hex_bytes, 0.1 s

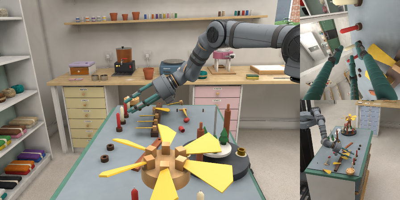R -97 351 913, -87 49 -6, 38 75 54, 47. Base. Camera 1256, -1 33 94, 100 4 0

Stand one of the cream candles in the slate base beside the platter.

7FF7FD833800800800A28800800800
